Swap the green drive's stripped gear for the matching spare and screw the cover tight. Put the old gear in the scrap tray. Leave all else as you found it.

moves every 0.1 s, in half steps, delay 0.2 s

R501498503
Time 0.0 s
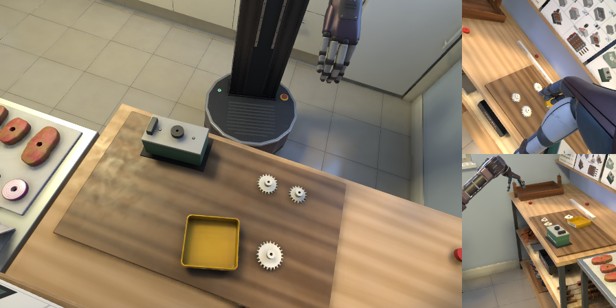C562 R561597358500600500495500400081t513490603i518589604m503590605r489590602l476588586e503546416

hold
Ri501500500r500491501l500498501
Rm501500500r500464495l502480506
R504500501i502500500m502500500r502446473l505455497
Rr502457456l506448473
Rr502480463l503468461
Rl502489470
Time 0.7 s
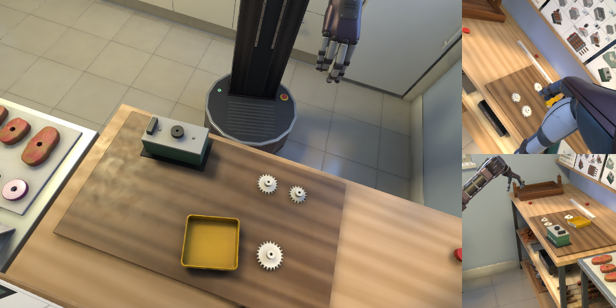C562 R561597358500600500495500400081t513490603i519589604m505590605r490543588l479554589e504546416

Rl500500486
Rr500500495l501500495
Rr500500498l501500498 B503498500
Rr500500498l500500499 B511491499
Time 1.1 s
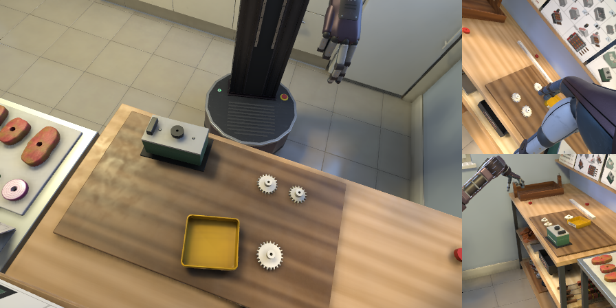C562 R561598358500600500495500400081t513489603i520589604m505590605r491533559l482532552e504546416

Rr500500499 B523482498
B533474497
B542468496
B548463496
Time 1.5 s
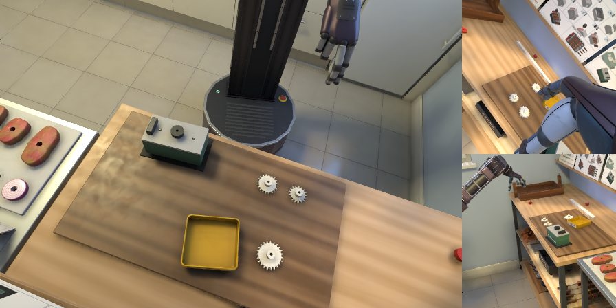C562 R557597354500600500494500400081t513489603i520589604m505590605r491533556l482532551e497546409

B550461496
B550461496
B547463496
B541467496
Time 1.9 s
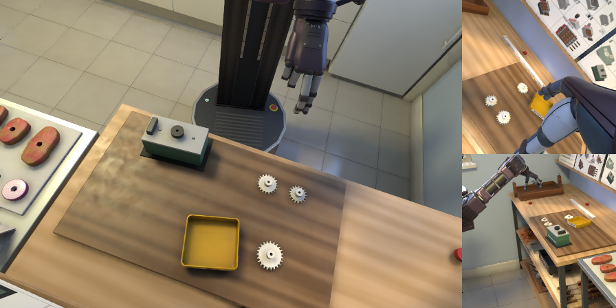C562 R538598333500600500493500400081t513489603i520589604m505590605r491533556l482532551e479546390

B533474497
B523482498
B512491499
hold
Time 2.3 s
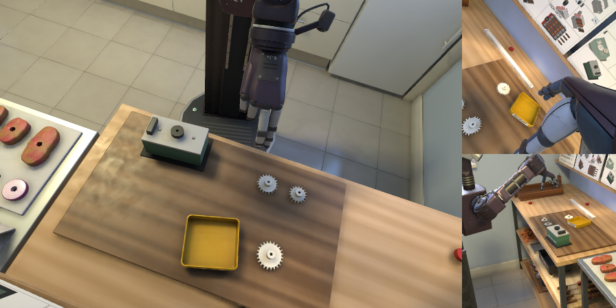C562 R522598318501600500492500400081t513489603i520589604m505590605r491533556l482532551e466546377

hold
hold
hold
hold
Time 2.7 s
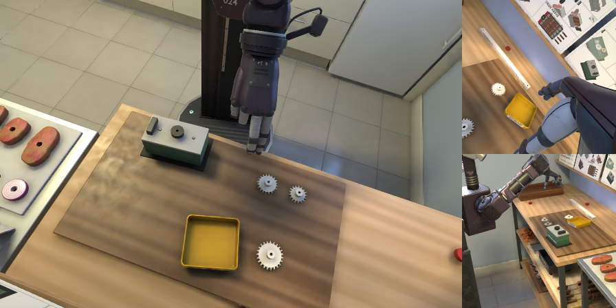C562 R522597317500600500492500400081t513489603i520589604m505590605r491533556l482532551e465546376

hold
hold
R488500513500510500500t500502501i500498501m500498500e496484511
R469504524500526500500t500512501i500485501m500488500e495470523
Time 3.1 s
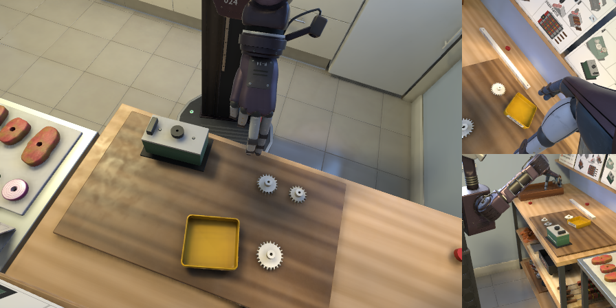C562 R521598317500600500492500400081t513489603i520589604m505590605r491533556l482532551e465546376

R446514537500554500500i500486501e502462528
R435524546500580500500t500513500i500489500m500488500e519456531
R430534549499598502500t500511500i500491499m500488500e541454530
R432542550499604502500t500506500i500496500m500489500e552466521
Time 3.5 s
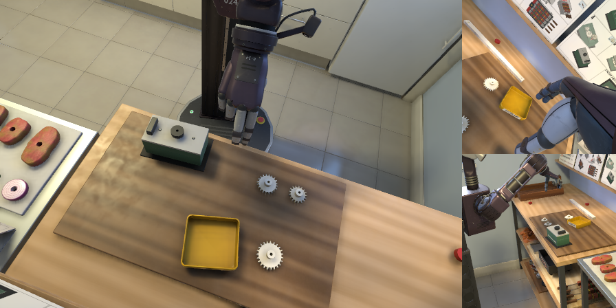C562 R513600322501600500468501405065t513500605i520575606m505579605r491533556l482532551e465539381

R435550546501604503500t500507500i500496500m500495500e554482509
R436558543502604501500t500506500i500498500m500499500e549498497
R436570543502604501500t501520497i499490499m500493498r500500498l501501498e533516481
R436580543501602503500t500507499i500496499m500495499r500500499l501501499e515534467
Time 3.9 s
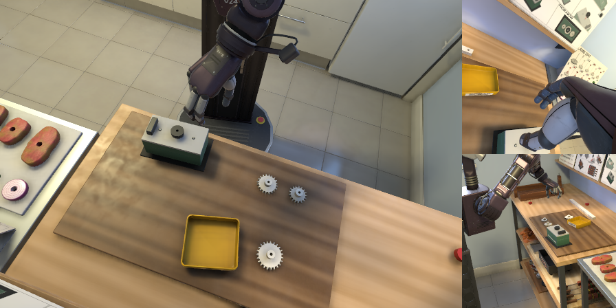C562 R499608331501600500414500448047t513510604i520569605m505568605r491533556l482532551e475535384

R444590539501590503500t500497500i501500500m500499500e502546461
R452590533499576502500m500503501l500500501
R467570523500546500500i500502501e483544469
R481546515500522500500e483530480
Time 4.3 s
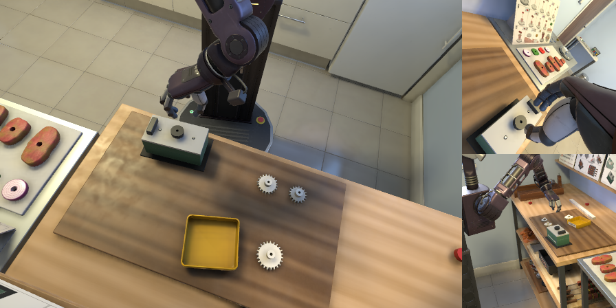C562 R486627339500600500402500518039t513515604i520566605m505565605r492533555l482533550e476543377

R493522508e490514491
hold
hold
hold
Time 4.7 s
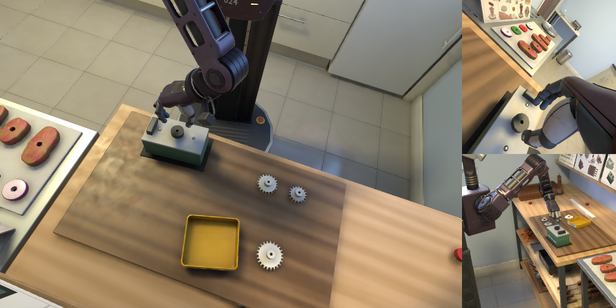C562 R483634341500600500404500527042t513513604i520566606m505567605r492533555l482533550e474547374

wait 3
R503498503
hold
R503498503
hold
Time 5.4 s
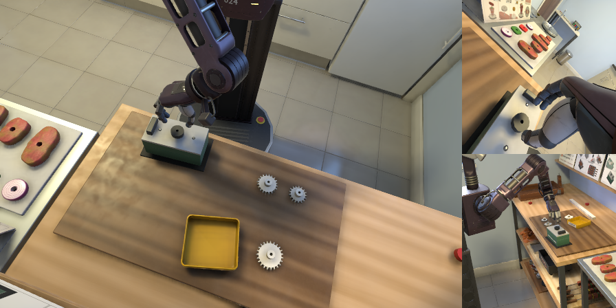C562 R483633341500600500404500527042t513513604i520566606m505567605r492533555l482533550e474547374

hold
R500508500500508500500
R498520499500514500500
R497532501500516500500
R499540502500512500500t500505500i500495499m500495500
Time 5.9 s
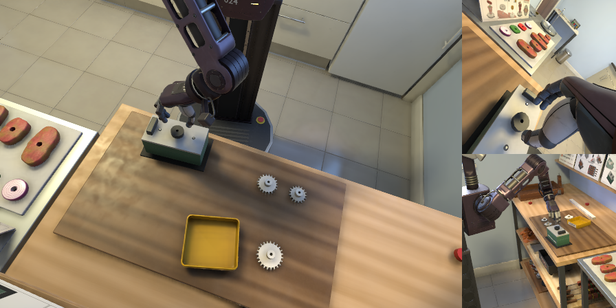C562 R483635341500600500405500531042t513513604i520566606m505567605r492533555l482533550e474548373

R501538503
R502534501t500505500i500495500m500495500e498528487
R502522501t500504500i500496500m500495500e497520491
R502512501t500503500i500496500m500495500e497512495
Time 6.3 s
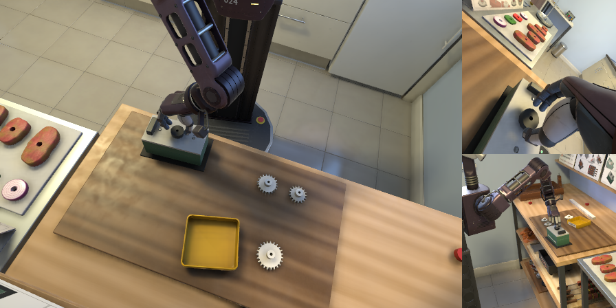C562 R483643341500600500407500536033t513517604i520562605m505562605r492533555l482533550e474554370

Rt500503500i500495500m500495500e501504498
R503500503t500504500i500496500m500498500
Rt500503500i500499500
Rt500510498i499497499m500495498r500501498l500500498
Rt501516496i499493498m500492497r500500497
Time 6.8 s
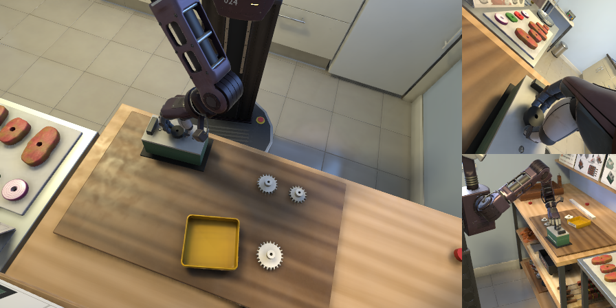C562 R483644341500600500407500536026t513520605i520558605m505558605r492534555l482533550e474555370

R501500503500478500500t501514496i499493498m500493497l501500498
R501500503499436502500t500515496i499492498m500491497r500500498l501501498
R501498503499402502500r500500498e475478513
R501498503500390500500r500500498l500500498e445488514
R502500501501388498500t499516495i499491498r500500498l500500498e422500515
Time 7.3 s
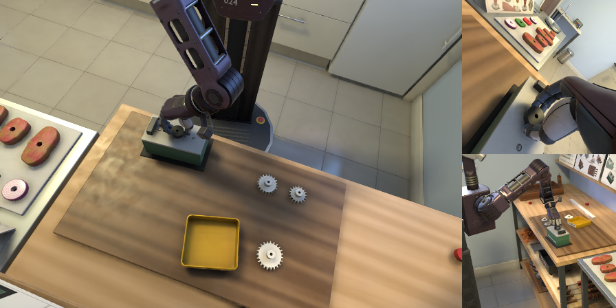C562 R483644341500600500401500510024t514521604i520558605m505557605r492534552l482534547e472552372

R502500501500388500500t500517495m499491497r500500498e419504518
R502500501500390500500r500500498l500500498e412506525
R503500503500390500500t500517495r500501498e385528531
R503500503500388500500e358558543
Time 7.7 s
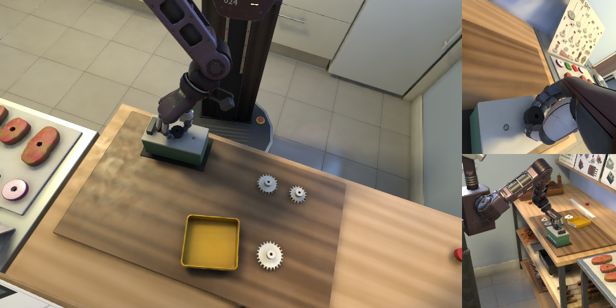C562 R483644341500600500428500430024t514521604i520557605m505557605r492534549l482534545e456552375

R504500501501388498500e350580557
R504500501501390498500e365588568
R502500501500388500500e389584572
R501500503498396499500m501490497r500501499l500501499e421560565
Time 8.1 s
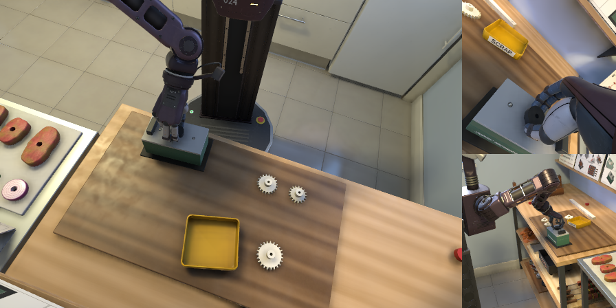C562 R483644341500600501488501401024t513522604i520557605m504558605r492534548l482534544e429566386

R501500503498406499500
R501500503500416500500t500515496i499492498m500491497
R502498501500440500500t500507499i500496499m500496499e505474504
R503498499500468500500t500499500i500501500m499500500r500499501l500499501
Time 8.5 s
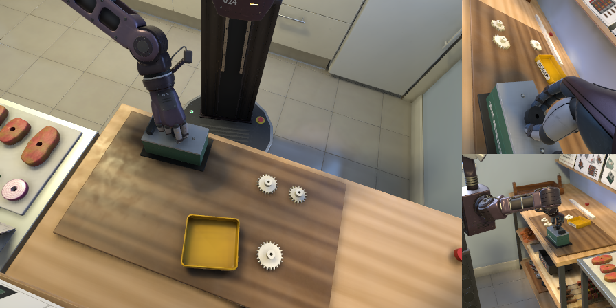C562 R483644341500600500560501420024t513521604i520557605m505558605r492535547l482535543e420570394

R503500503500508500500t501498500i500503500m500503500e487522506
R503502503502546501500t500497500i500505500m500505500e479554508
R502500501500574500500t500495500i500506500m500507500r500500502l500500501e485568500
R501498498497592501500r500498502l500500503
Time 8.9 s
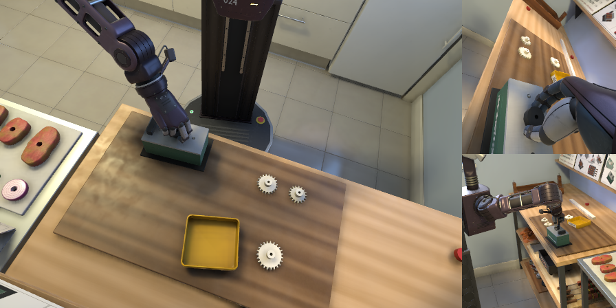C562 R483644342500600501560501420029t513519604i520560605m505560605r492534548l481534544e418574395

R501498498497606501500m500503500r500499505e530518457
R504498499498612499500m501500500r500500503e555490438
R504498499500614500500r500500502l501499503e585456424
R504500501499614502500r500501503l501499503e615422421
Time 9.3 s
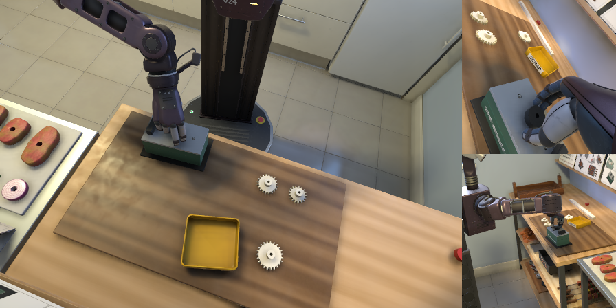C562 R483644341500600501505501400038t513514604i520564605m505565605r492533552l481534547e423579388

R502498501499616504500e633400431
R499498502501616504500r500500502e636410449
R497496501501616503500e629430465
R499498502501614503500e621446477
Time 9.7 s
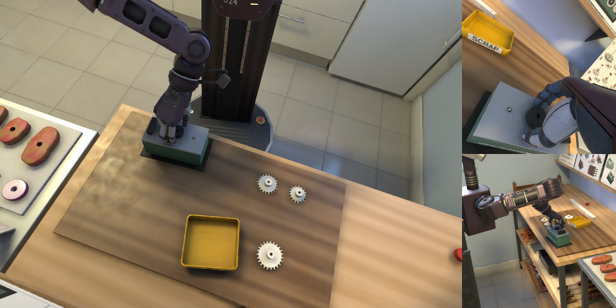C562 R483645341501600500434500425038t513514604i520564605m506565605r492534555l482533550e447563374

R500498500499616502500t500505500i500495500m500495500e600470482
R502496501499616502500e578490485
R502498501500610500500t500505500i500495500m500495500e558500489
R502498501500574500500t500504500i500495500m500495500
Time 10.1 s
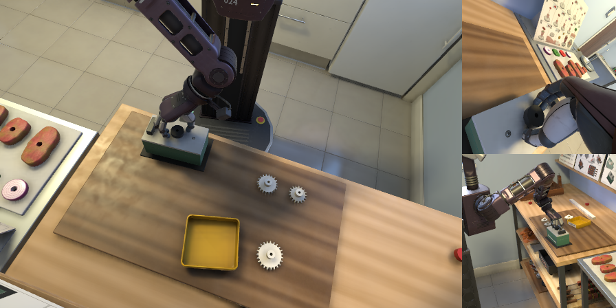C562 R483644341500600500400500495034t513516604i520562605m506562605r492533555l482533550e466557370

Rt500504500i499500500m500494500
Rt500504500i500501500m500499499
Rt500505499i500497499m500497498
Rt501511497i500493498m499494497r500500498l500501498
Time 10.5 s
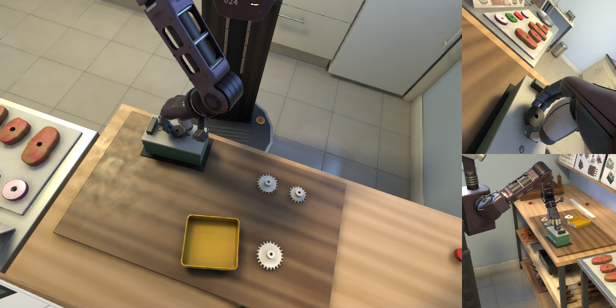C562 R483644341500600500407500537027t513519605i520559605m506559606r492533555l482533550e470557369

R502498501500480500500t501512497i499492499m499492498l501500498
R502498501500440500500t501512497r500500497l501500498e503474511
R502498501500406500500l501500498
R501498503500390500500t501513497i499493498r500500498l500500498e469474519
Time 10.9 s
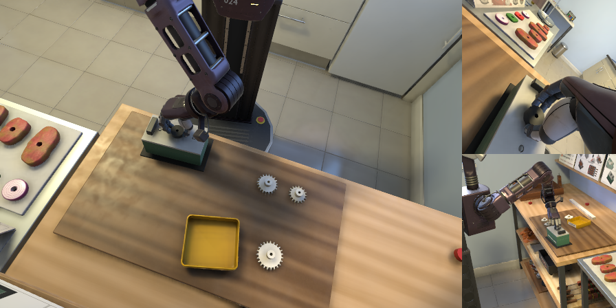C562 R483644341500600500402500521025t513521604i520558605m505558605r492533553l483533548e470555370

R502500501500390500500t501515496i499492498m500492497r500500498l500500498e440490519
R502500501500388500500t501516495i499491497r500500498l500500498e424498520
R502498501500390500500t501517495m500492497r500500498e417502524
R504500501500390500500r500500498l500501498e390524530
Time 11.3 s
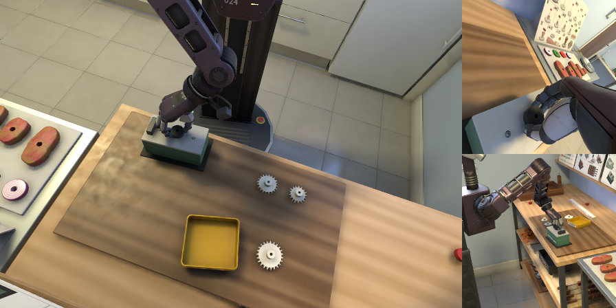C562 R483644341500600500415500447024t513521604i519558605m505557605r492533551l483533545e461552374

R504500501501388498500t500517495i499491498e361556542
R504500501499388497500e348580556
R504498501498388499500i499490498r499501499l500501499e363586568
R504500501500388500500e389580572
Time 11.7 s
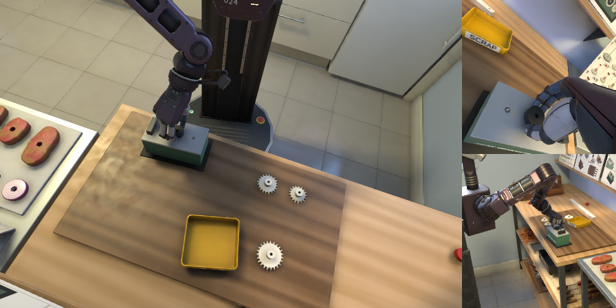C562 R483644341500600501467501406024t512522604i520558605m504558605r492533549l482534544e436561382

R502500501500392500500e419564564
R502500501500404500500
R503500503500414500500t503516496i499491498r500501500
R504498501498436499500t501508498i500496499m500496499e502474507
